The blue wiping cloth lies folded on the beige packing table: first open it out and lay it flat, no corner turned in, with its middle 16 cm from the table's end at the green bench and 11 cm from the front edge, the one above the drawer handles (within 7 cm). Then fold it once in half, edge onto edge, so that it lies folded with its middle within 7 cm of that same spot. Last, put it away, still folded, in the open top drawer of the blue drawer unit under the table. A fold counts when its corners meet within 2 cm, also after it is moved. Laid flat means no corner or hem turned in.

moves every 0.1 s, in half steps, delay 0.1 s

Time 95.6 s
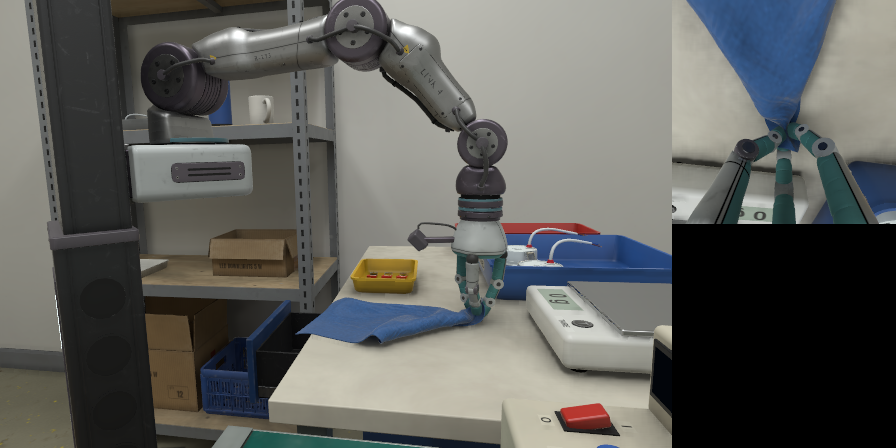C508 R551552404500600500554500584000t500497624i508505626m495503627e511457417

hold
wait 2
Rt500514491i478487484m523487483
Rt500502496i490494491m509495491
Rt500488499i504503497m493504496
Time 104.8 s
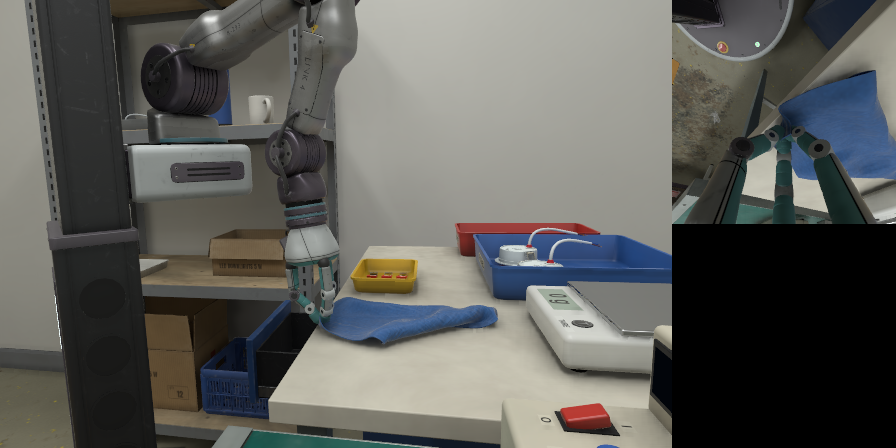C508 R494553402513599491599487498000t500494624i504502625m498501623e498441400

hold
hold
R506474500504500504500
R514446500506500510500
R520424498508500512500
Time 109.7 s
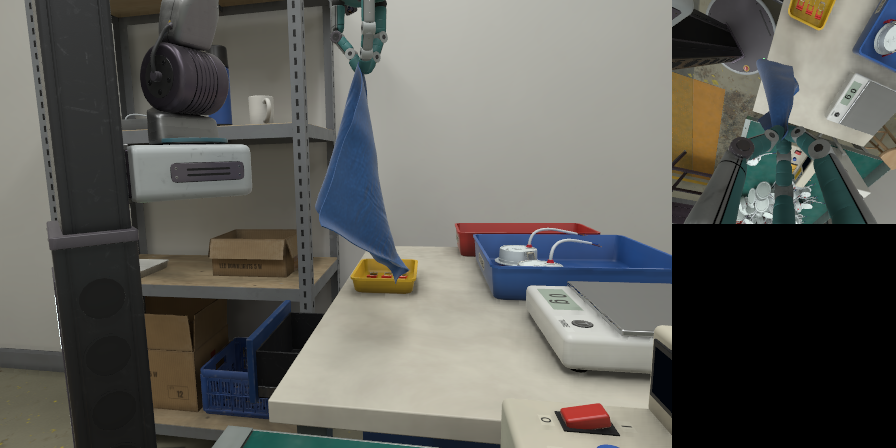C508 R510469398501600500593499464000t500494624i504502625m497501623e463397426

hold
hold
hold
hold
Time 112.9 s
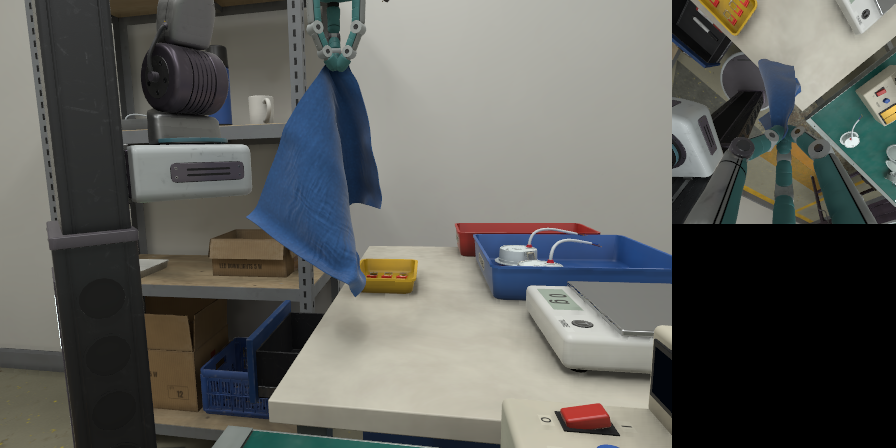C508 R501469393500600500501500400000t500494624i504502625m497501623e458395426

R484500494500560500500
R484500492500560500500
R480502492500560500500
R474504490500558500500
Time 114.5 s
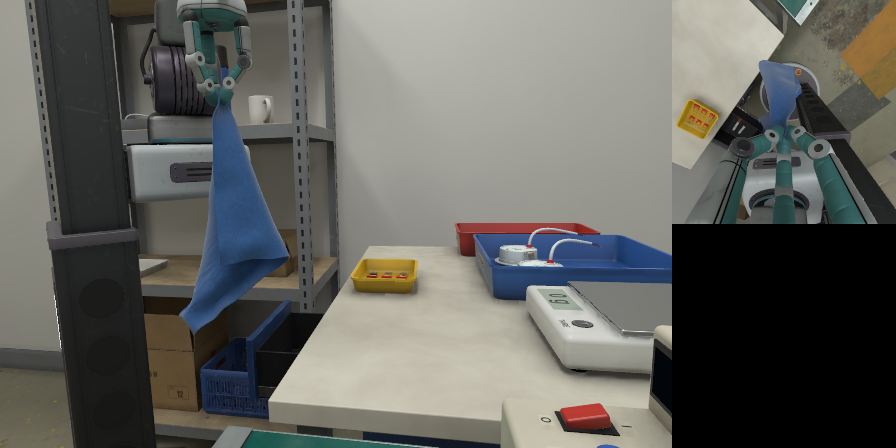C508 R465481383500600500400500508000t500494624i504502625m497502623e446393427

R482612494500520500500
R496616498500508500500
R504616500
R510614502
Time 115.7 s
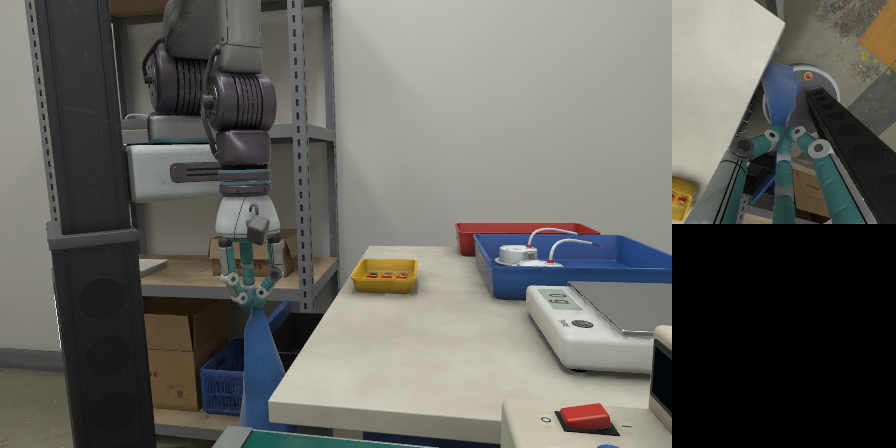C508 R475541381500600500402500521000t500494624i504502625m497502623e471426385

R554540496
R556530496
R556520496
R556514496
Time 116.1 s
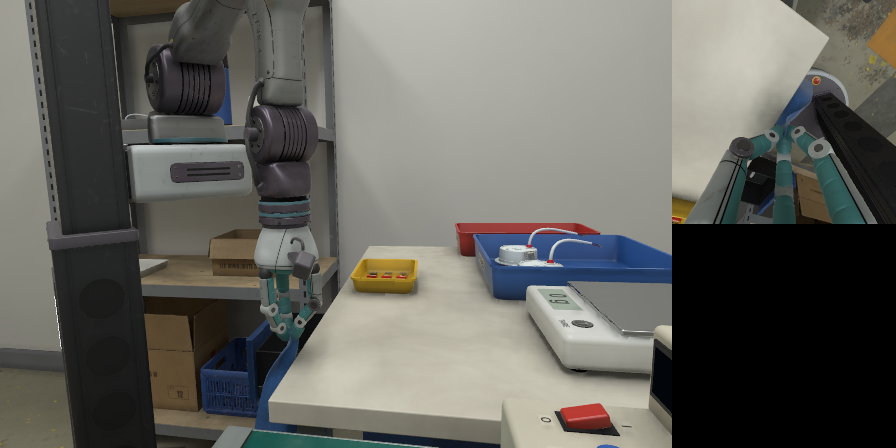C508 R486549379500600500402500521000t500494624i504502625m497502623e481435385

R556510494
R558506494
R556504494
R548502496
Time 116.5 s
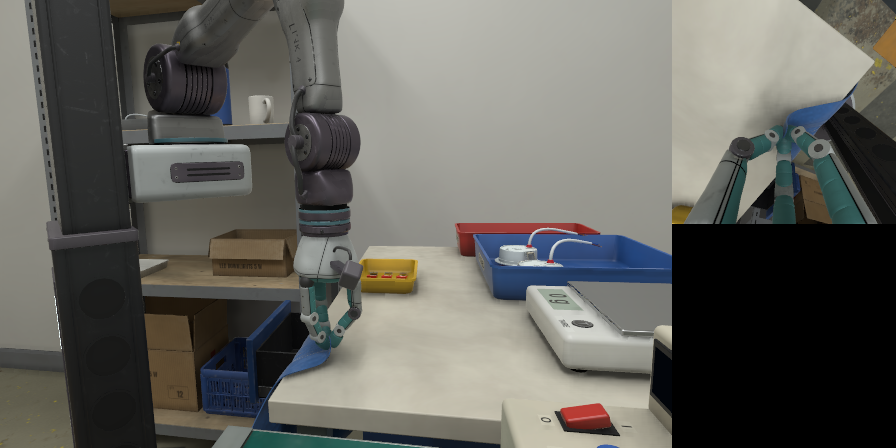C508 R498551378500600500402500521000t500494624i504502625m497502623e487439388

R530500498
hold
hold
hold
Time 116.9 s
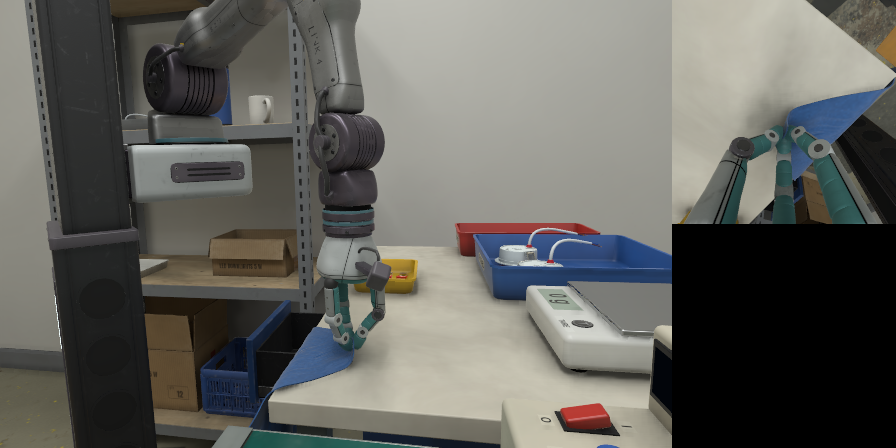C508 R503551377500600500402500521000t500494624i504502625m497502623e490441390

hold
hold
hold
hold
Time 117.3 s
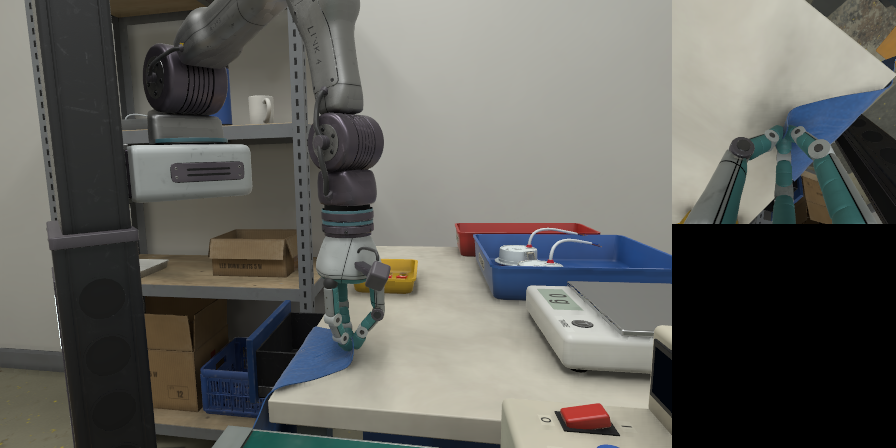C508 R503551377500600500402500521000t500494624i504502625m497502623e490441390

hold
hold
hold
hold
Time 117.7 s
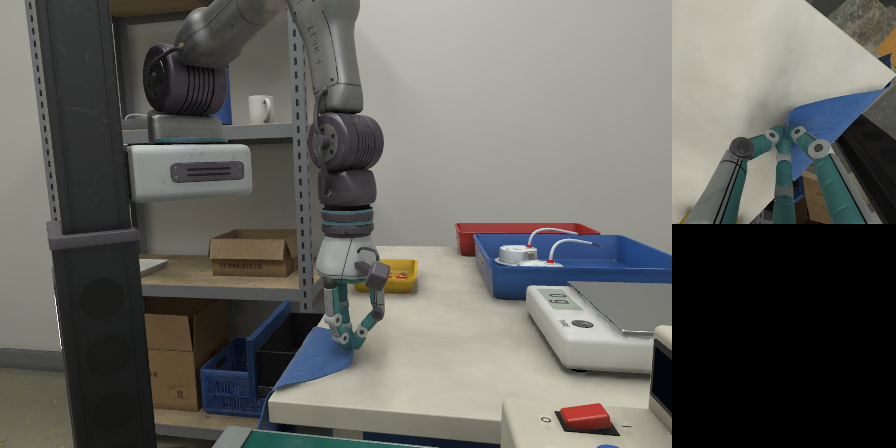C508 R503551377500600500402500521000t500494624i504502625m497502623e490441390

hold
hold
hold
hold
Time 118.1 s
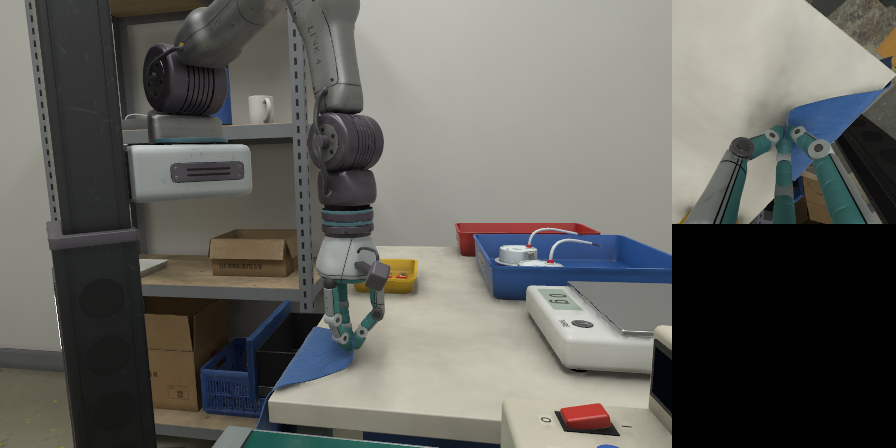C508 R503551377500600500402500521000t500494624i504502625m497502623e490441390

hold
hold
R522500500
R544500500
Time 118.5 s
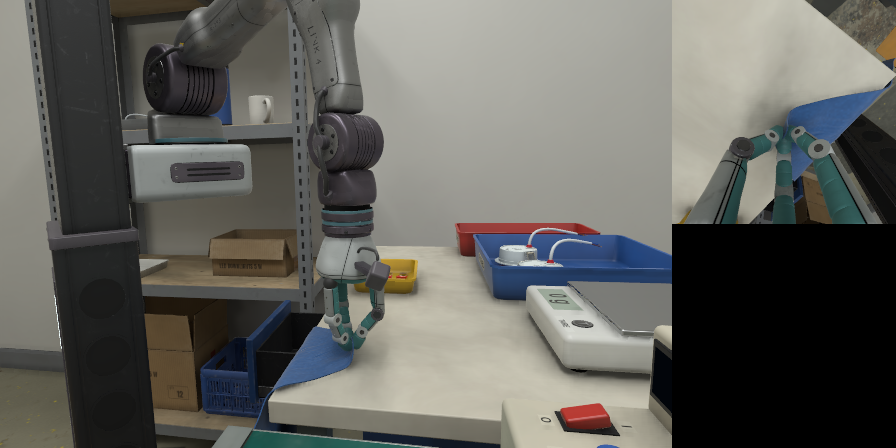C508 R503551377500600500402500521000t500494624i504502625m497502623e490441390

R560502498
R564502498
R564500498
R564500500
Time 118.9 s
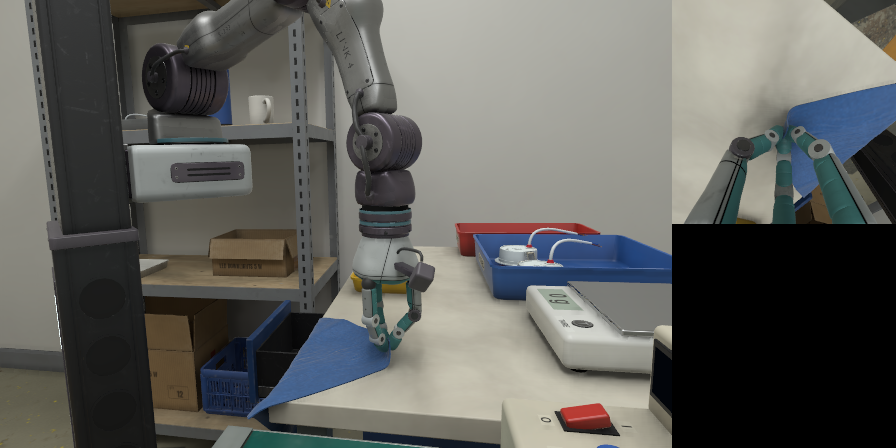C508 R515552376500600500402500521000t500494624i504502625m497502623e494444393

R564500500
R564500498
R564500498
R562500498
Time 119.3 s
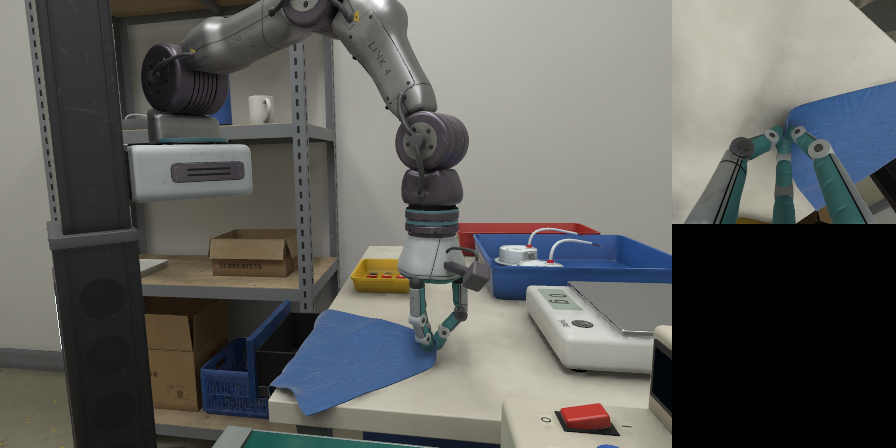C508 R528552376500600500402500521000t500494624i504502625m497502623e499450397

R556502500
R548500500
R528500500
hold
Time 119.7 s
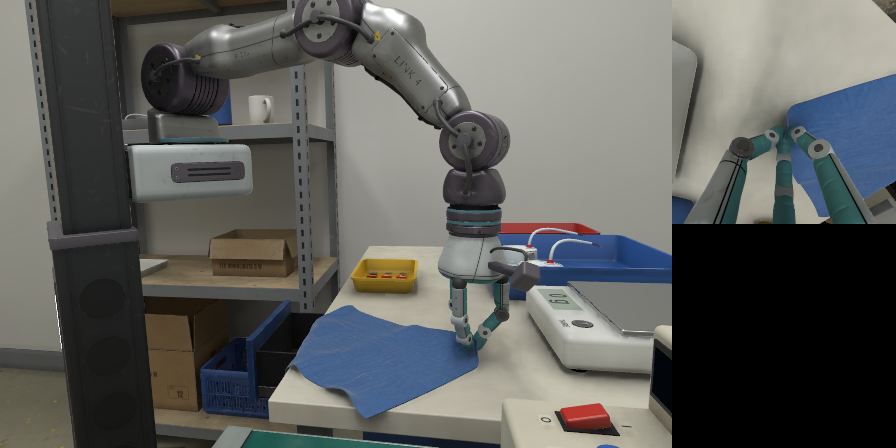C508 R540552375500600500402500521000t500494624i504502625m497502623e502459399

hold
hold
hold
hold
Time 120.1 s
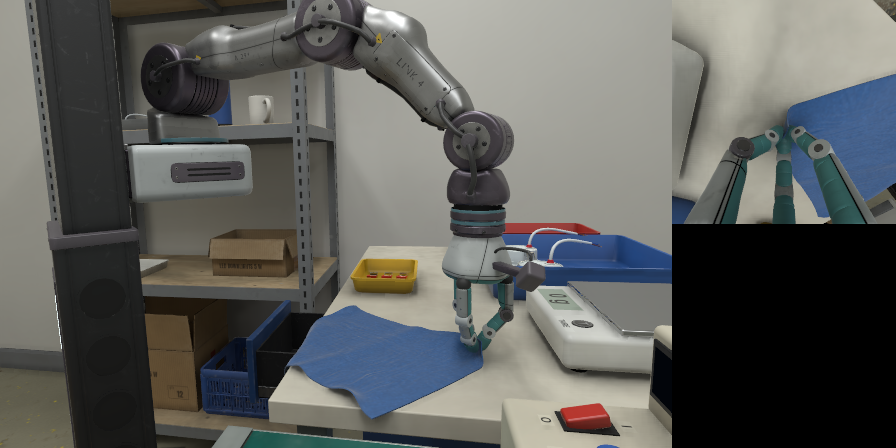C508 R540552375500600500402500521000t500494623i504502625m497502623e502459399

hold
hold
hold
hold
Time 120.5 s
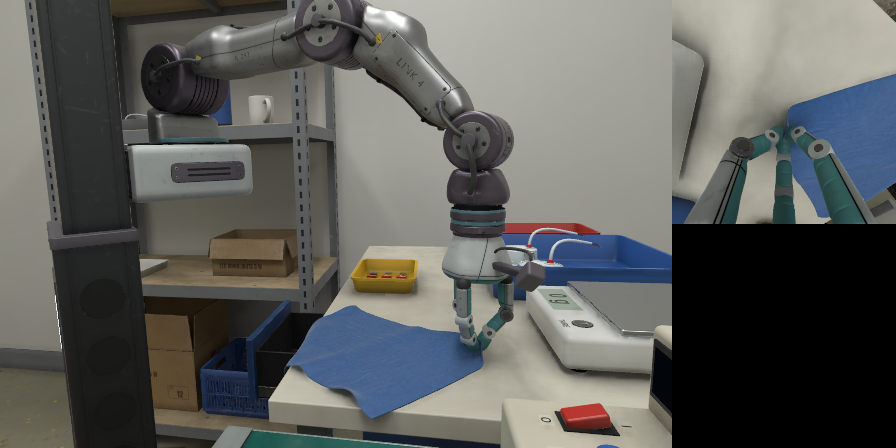C508 R540552375500600500402500521000t500494623i504502625m497502623e502459399

R516498512500494500500
R530500524500488500500
R536500536500482500500
R532500542500478500500
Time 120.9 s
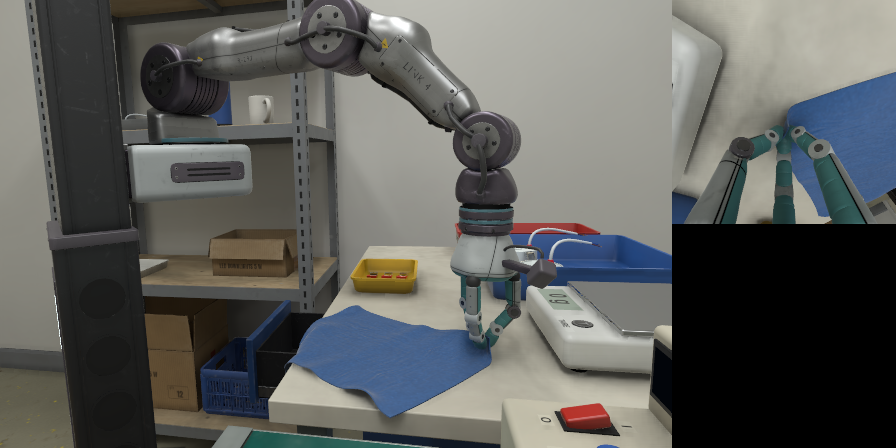C508 R544552378500600500401500516000t500494624i504502625m497502623e504461401

R526498548500476500500
R520500550500476500500
R518498552500474498500
R516500552500474498500
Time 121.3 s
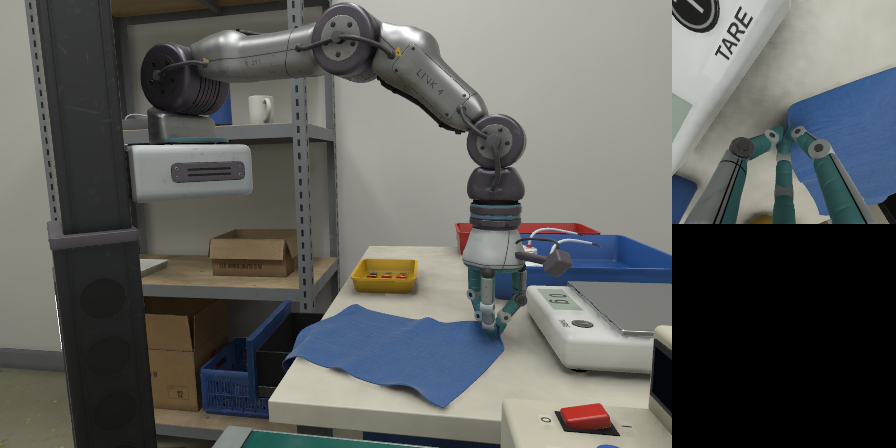C508 R549552388500600500400500499000t500494624i504502625m498501623e507462407

R516498552500474500500
R518498550500476500500
R520498546500476500500
R520500542500478500500
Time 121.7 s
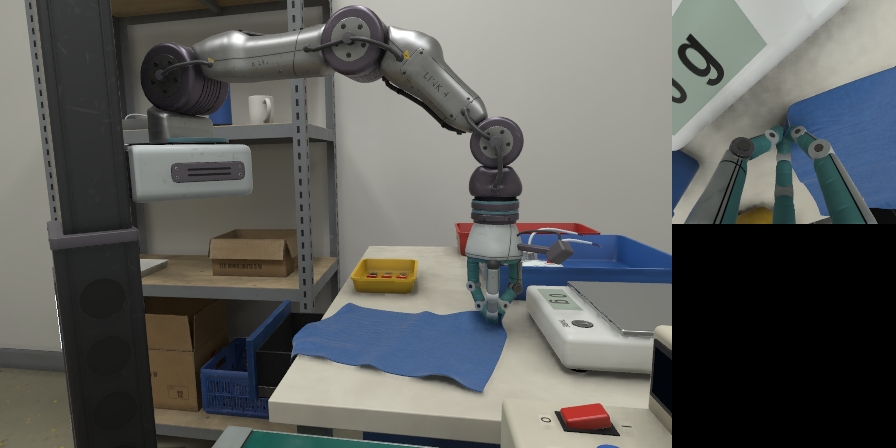C508 R553552398500600500402500482000t500494624i504502625m498501623e510461413

R518502532500482500500
R518502524500486500500
R512500514
hold
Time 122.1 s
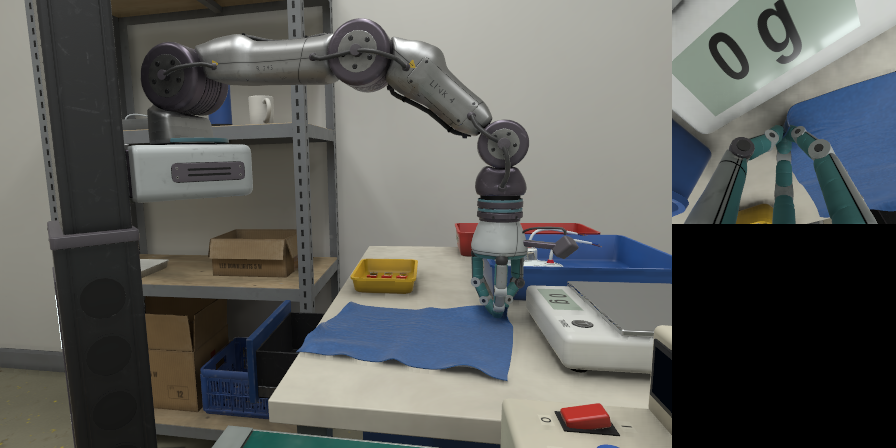C508 R557552404500600500405500470000t500494624i504502625m498501623e511464418

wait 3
Ri465480458m533481461
Rt500522483i473484471m525486474
Rt500502495i494496491m504498493
Rt500487499i511506498m487508499
Rt500485500i514508499m484509501
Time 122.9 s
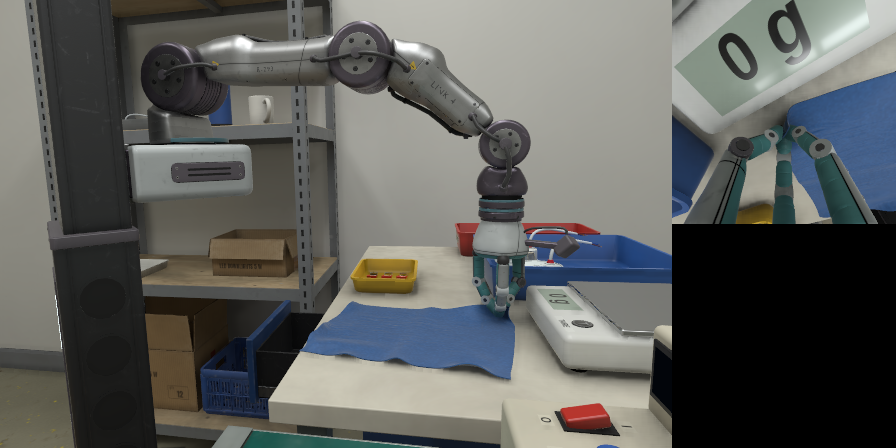C508 R557552404500600500405500470000t500492622i506503623m497502621e511464418

Rt500486501i515508500m482510502
Rt500494501i508505501m490506502
Rm497502501
Rt500502500i500500501
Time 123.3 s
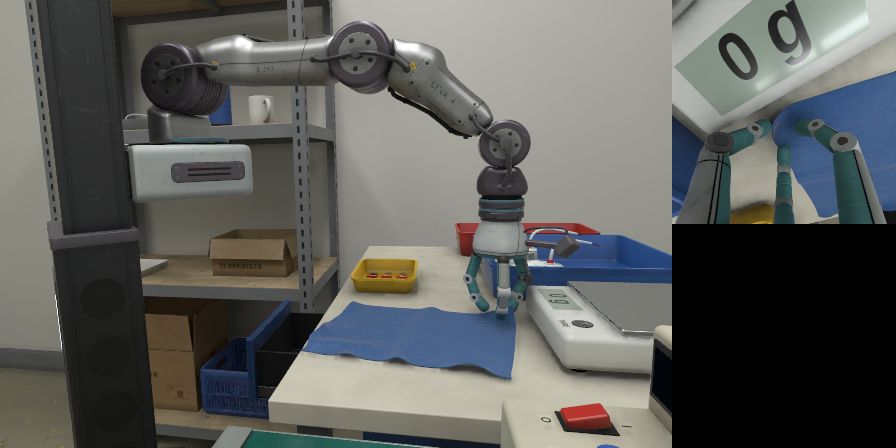C508 R557552404500600500405500470030t500478623i518510623m481511623e511464418

hold
Rt500501500m501499500
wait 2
R498470500t500494500i504502500m496503500
R498438498500494500500
R490418494500474500500
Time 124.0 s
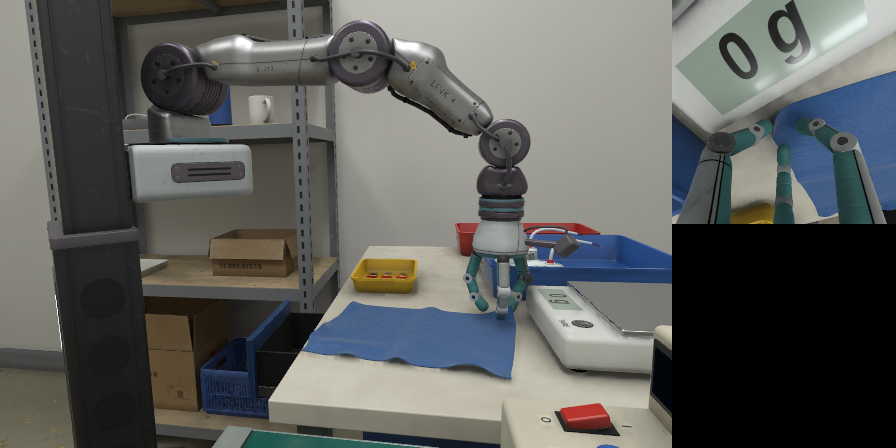C508 R557549404500600500405500470032t500477623i520511624m481511623e511459418

R480420488500452500500
R470446482500432500500
R466474480500420500500
R466492480500416500500
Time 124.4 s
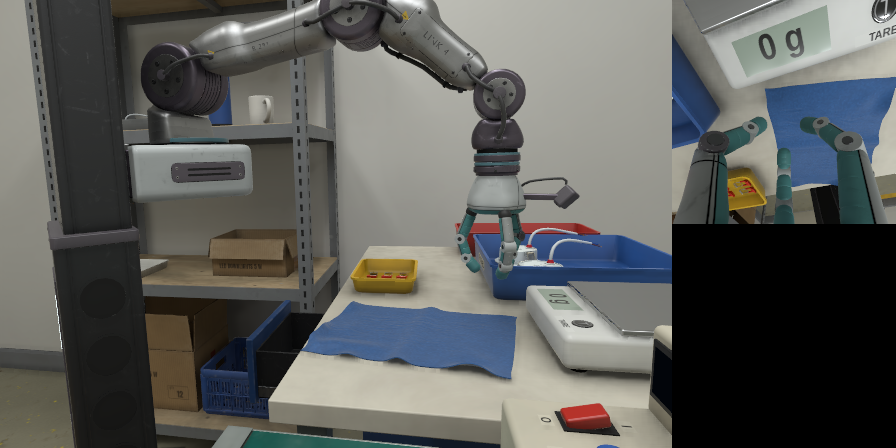C508 R553536402501600500422500437038t500474623i522513624m478513623e508445416

R466496480500416500500
R466496480500416502500
R466496480500414502500
R466496480500414500500
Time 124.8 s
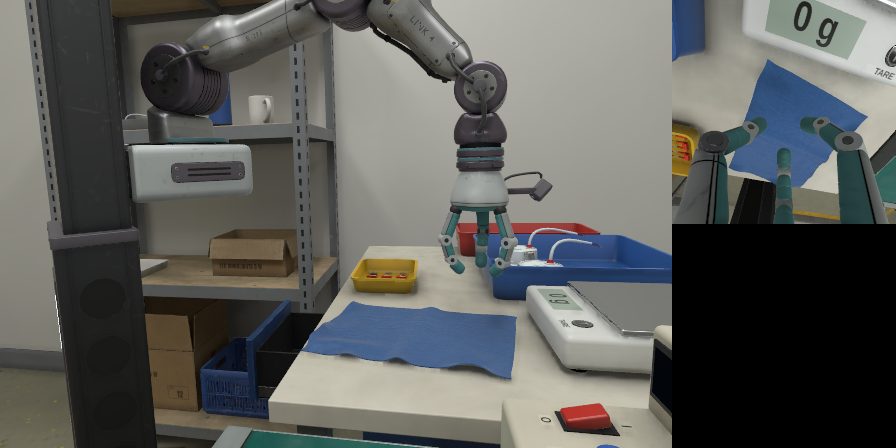C508 R547535398500600500464500407038t500474623i522513624m478513623e506442414

R466496480500414500500
R466496478500416500500
R468496480500416500500
R468498478500414500500
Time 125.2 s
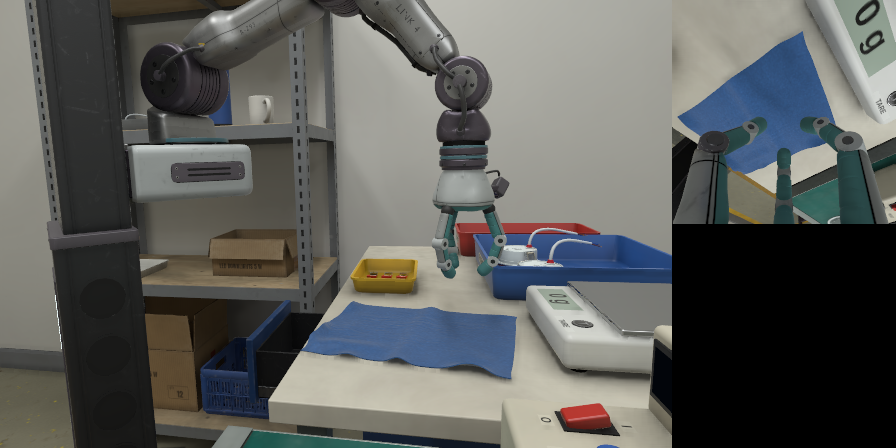C508 R539534393501600500530500404038t500474623i522513624m478513623e502437410

R468502478500414502500
R470506476500416502500
R472506478500416500500
R472508476500414500500
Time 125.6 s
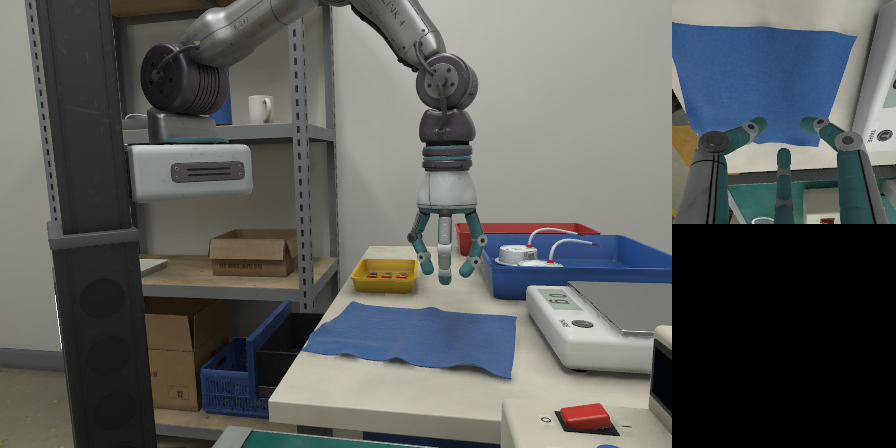C508 R534535389500600500573500432038t500474623i522513624m478513623e500436407

R472508476500414500500
R472508476500414500500
R472506478500416500500
R472508478500416500500
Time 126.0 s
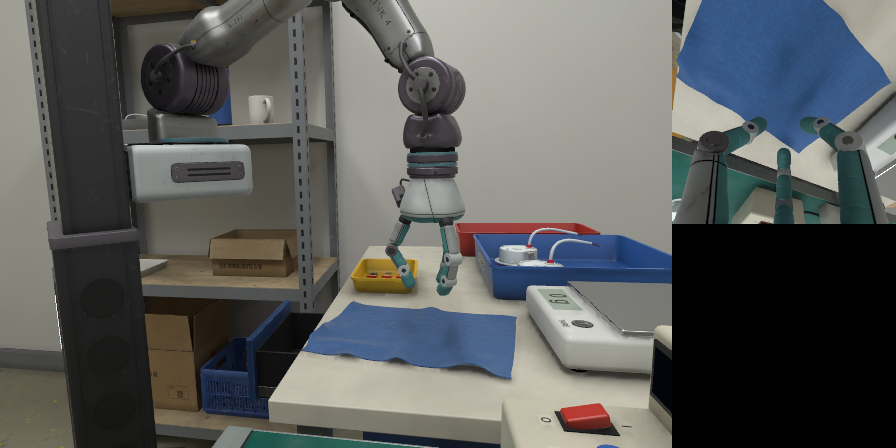C508 R528537384501600500600499493038t500474623i522513624m478513623e497435403

R472508476500414500500
R472508476500414500500
R472508476500414500500
R472508478500416500500
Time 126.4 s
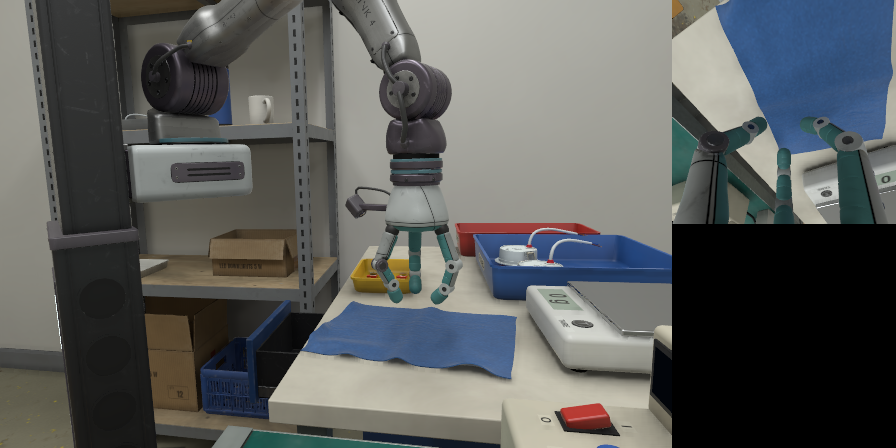C508 R522538379500600500586500551038t500474623i522513624m478513623e494436398

R472506478500418500500
R476506482500432500500
R484504486500448500500
R492502494500472500500
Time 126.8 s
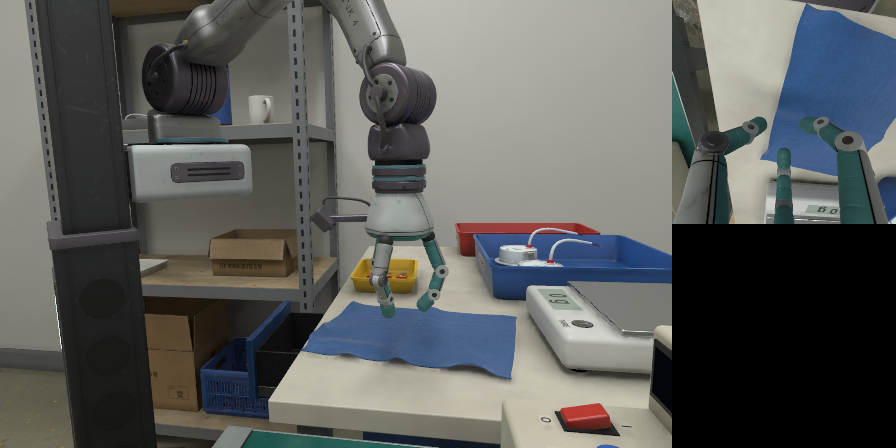C508 R517540375500600500553500585038t500474623i522513624m478513623e492436396

hold
R500500502500498500500
hold
hold
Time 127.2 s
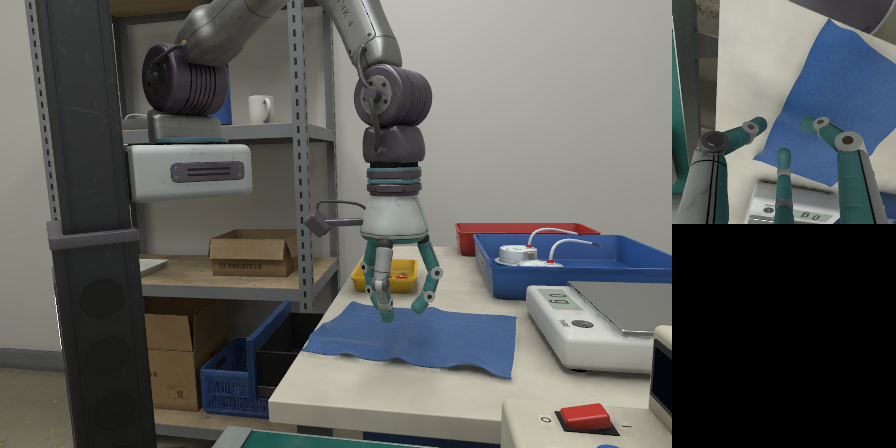C508 R516540374500600500542500591038t500474623i522513624m478513623e492436395

R504524506
R510550512500502500500
R510564514
R510560512
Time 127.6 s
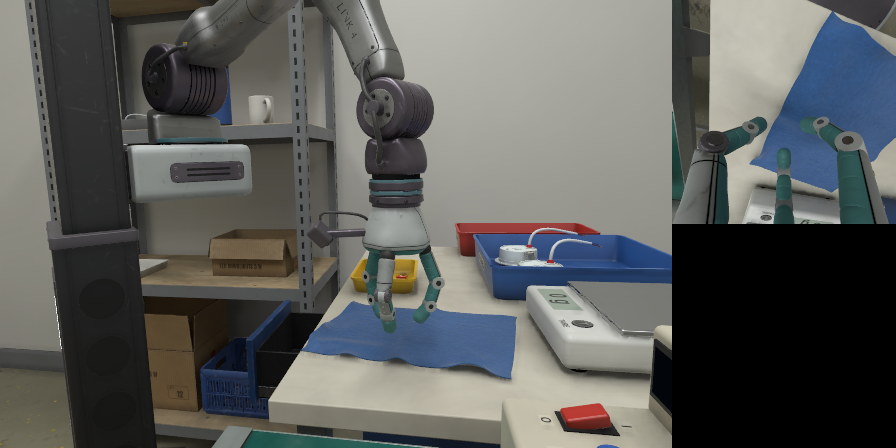C508 R517545375500600500542500591038t500474623i522513624m478513623e493440395

R504544508
R502528504
R500512502
hold
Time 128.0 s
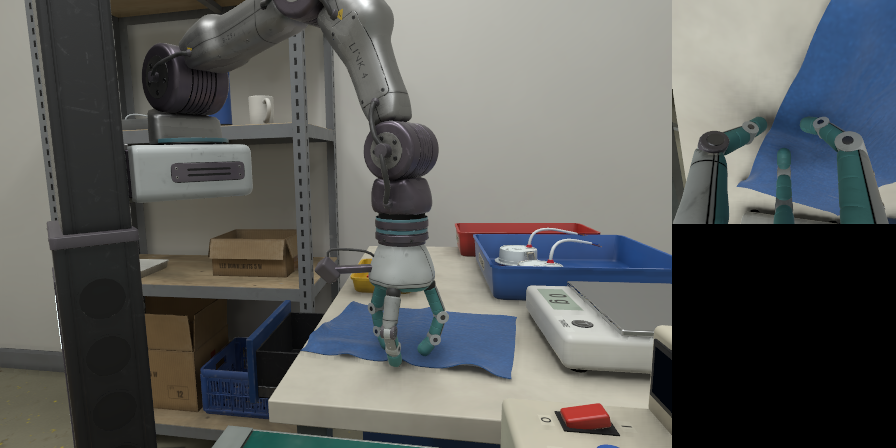C508 R518555376500600500542500591038t500474623i522513623m478513623e496448394

hold
Rt500505500i496497500m504498500
hold
Rt500505500m504498500
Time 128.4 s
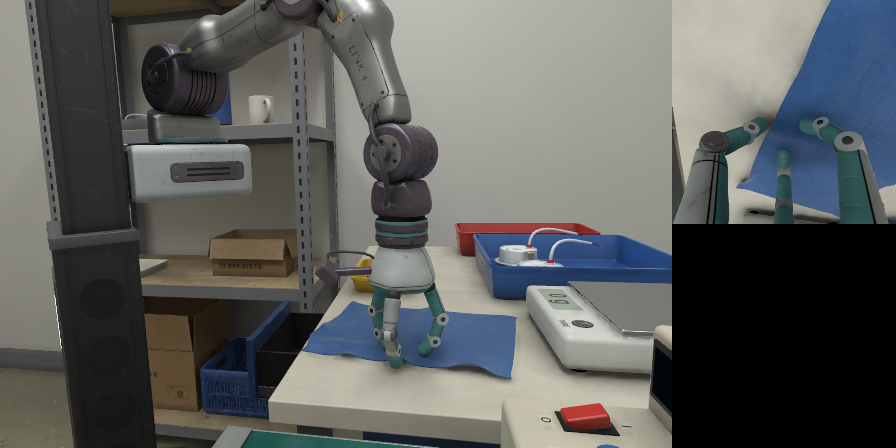C508 R518555376500600500542500591032t500477623i520511623m480512623e496448394

Rt500505500i496498500m504498500
Rt500505500i496498500m504498500
Rt500505500i496498500
Rt500505500i496498500m504498500
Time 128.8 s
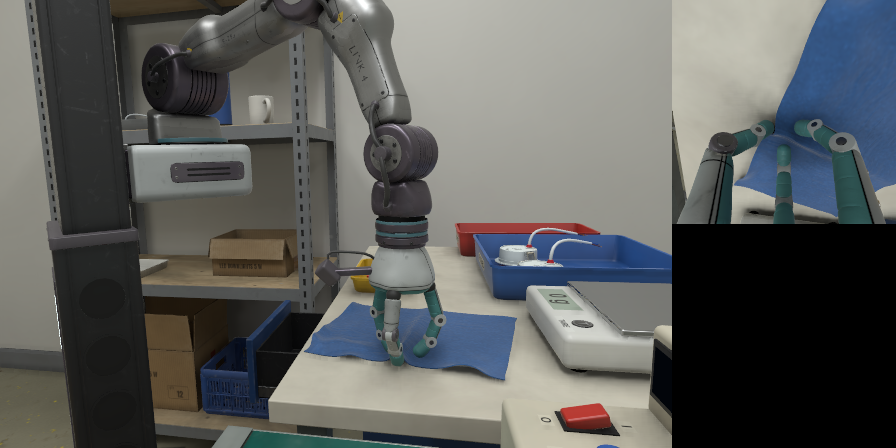C508 R518555376500600500542500591024t500482623i516509623m484509623e496448394

Rt500505500i496498500
Rt500505500m503498501
Rt500505500i496498501m503498501
Rt500505500m503498501
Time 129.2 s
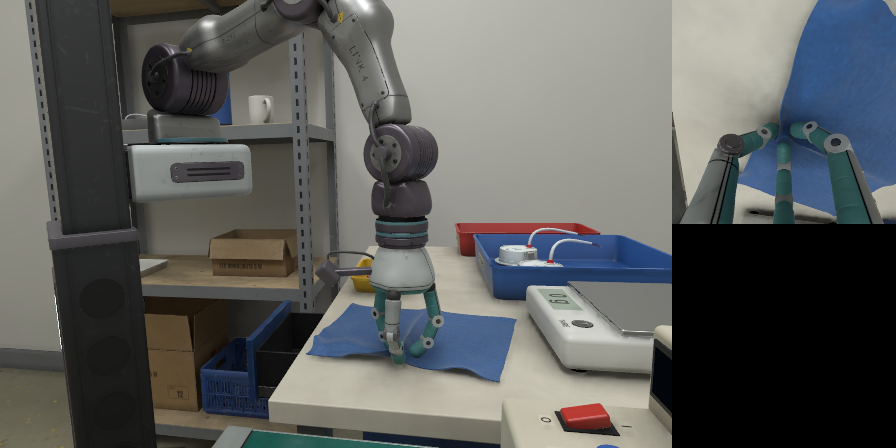C508 R518555376500600500542500591015t500487623i512507623m487508623e496448394

Rt500505500i496498500m504498500
Rt500505500i495497500m505497500
Rt500506500i495497500
Rt500504499m505497500
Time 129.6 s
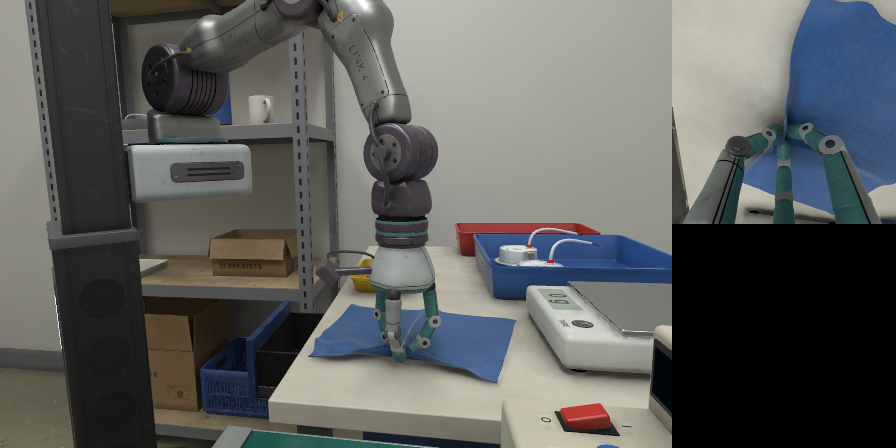C508 R518555376500600500542500591007t500491624i509505624m490506624e496448394

Rt500502498i499499499m506497499
Rt500502498m507496499
Rm505497499
Rt500516492i483490489m516491489
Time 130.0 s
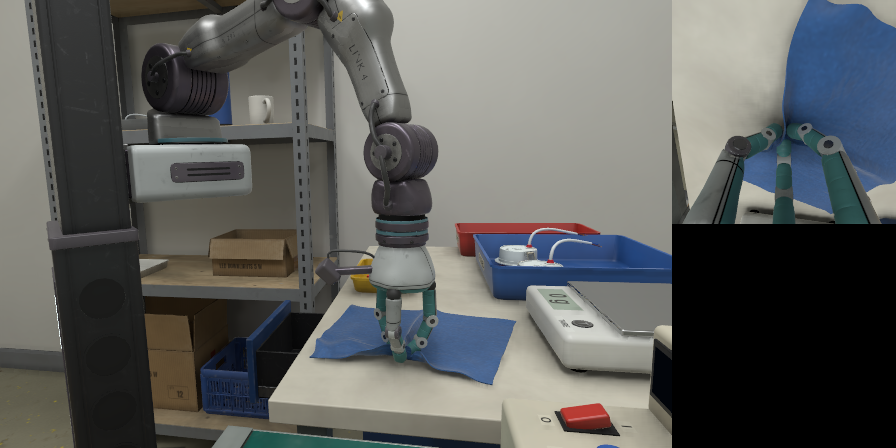C508 R518554376500600500542500591005t500490624i509505624m493504624e496448394

Rt500526483i470483475m527484474
Rt500533474i464479461m534480460
R498504502i465480462
Rm533481462
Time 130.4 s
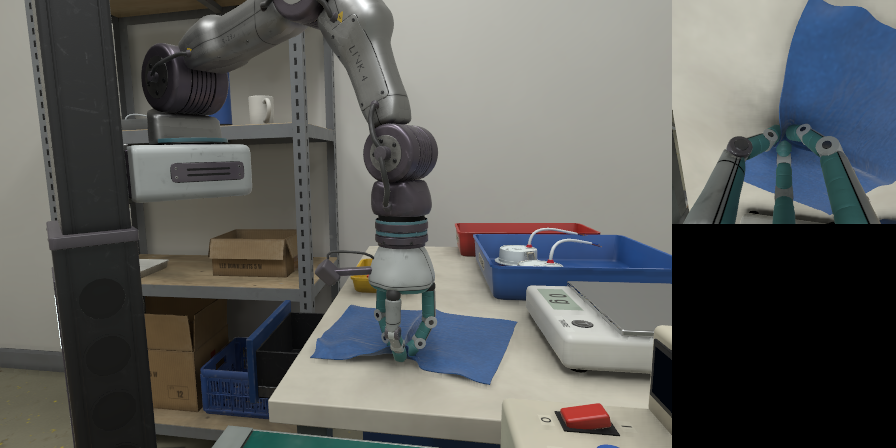C508 R518555376500600500542500591000t500493623i507504623m495503623e496448394

hold
hold
hold
Rm532482463
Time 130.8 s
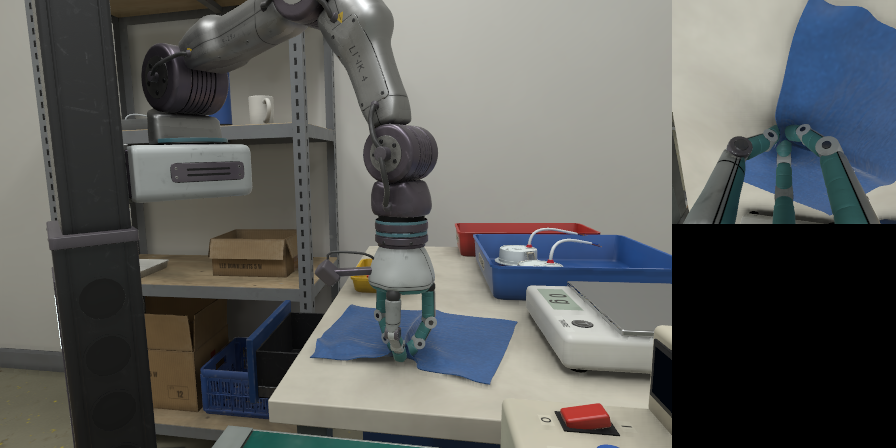C508 R518555376500600500542500591000t500493623i507504622m496503622e496448394

R500492502
R502466506
R504438512i466481464
R506414516500498500500
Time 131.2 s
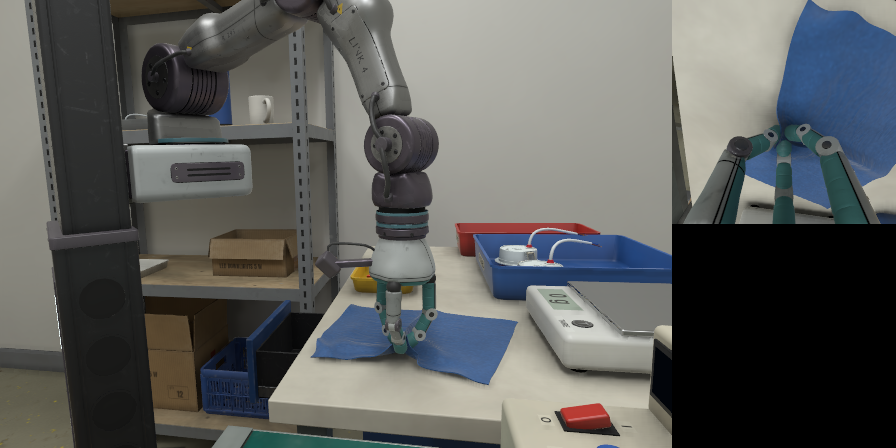C508 R518551377500600500542500591000t500493623i507504622m496502622e496446395

R508404520500496500500
R510402524500492500500
R510404526500490500500
R512404528500488502500i466480463
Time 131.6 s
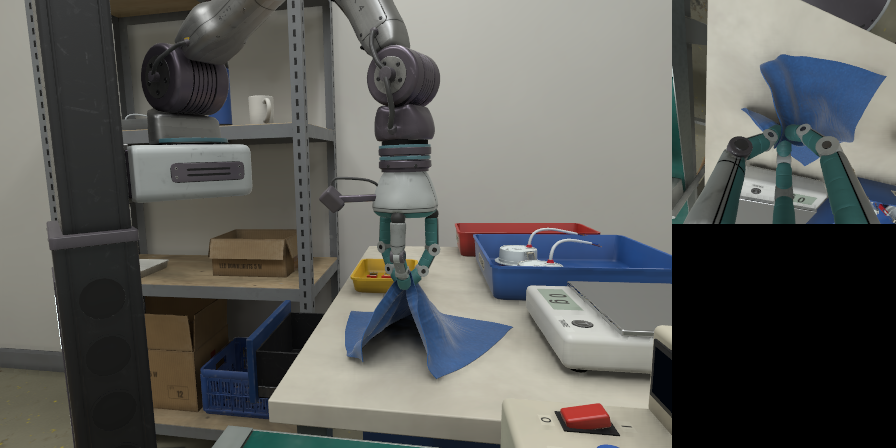C508 R520532381501600499539500592000t500493623i507504623m496502622e493431400

R512406530500486502500
R512406530500486502500
R512406530500486500500m532482464
R514406528500488500500
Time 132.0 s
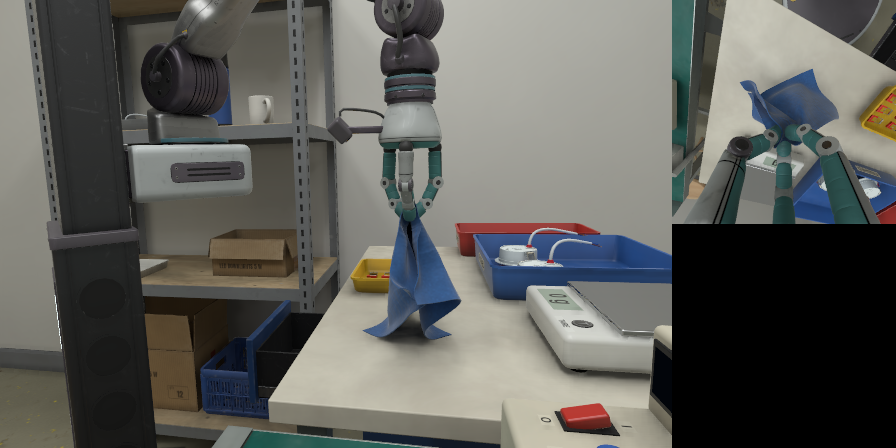C508 R523510387501600500529500596000t500494623i507504623m496503622e486416411

R514412526500488500500
R510426522500490502500
R506448516500492502500
R504474508
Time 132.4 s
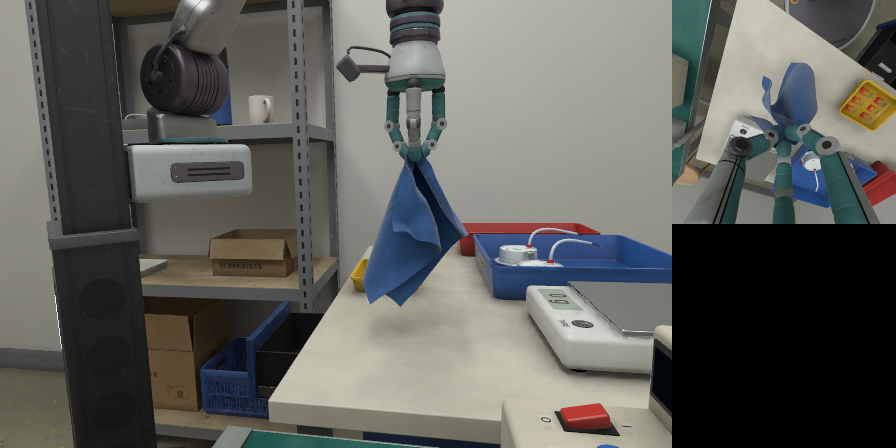C508 R525495392500600500522500598000t500493623i507504623m496503622e482409416

R502492502500498500500
hold
hold
hold
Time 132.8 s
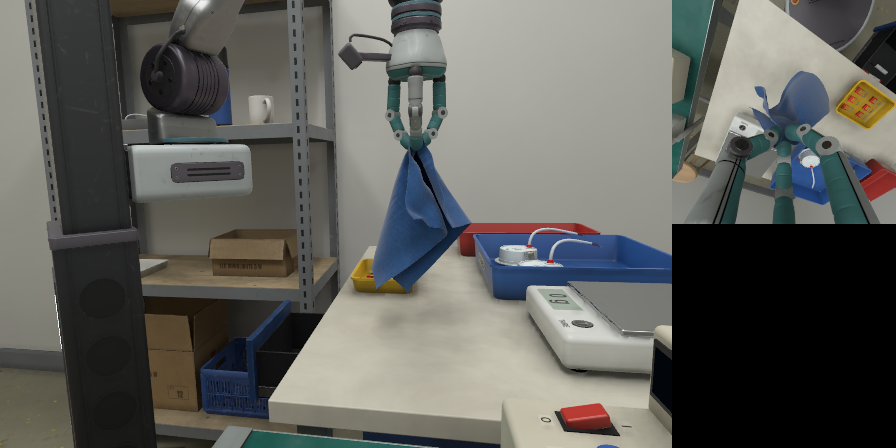C508 R525494392500600500521500598000t500494623i507504623m496503622e482409416

hold
hold
hold
hold
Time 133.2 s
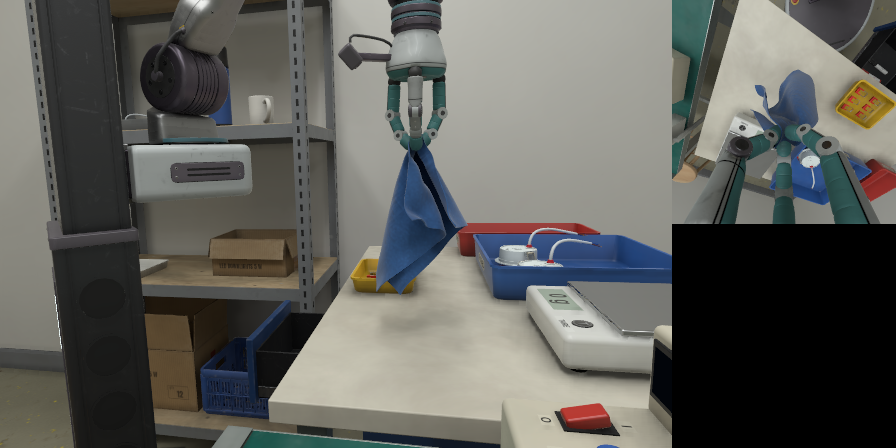C508 R525494392500600500521500598000t500494623i507504623m496503622e482409416

hold
hold
hold
hold
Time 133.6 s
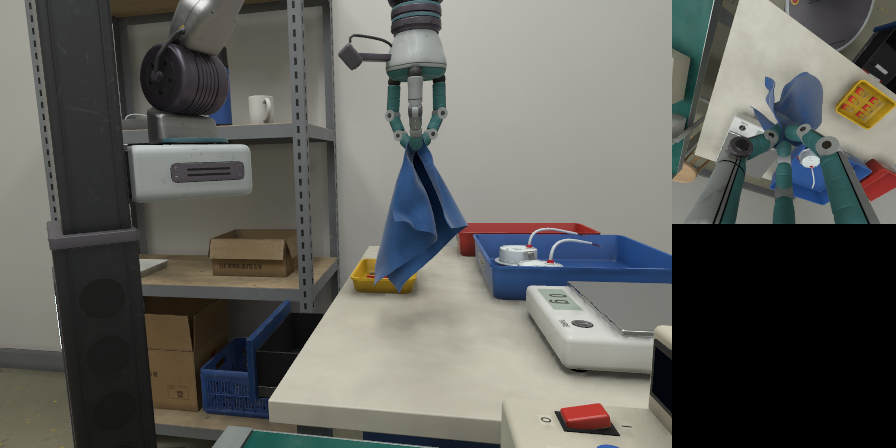C508 R525494392500600500521500598000t500494623i507504623m496503622e482409416

hold
R500500502
hold
hold
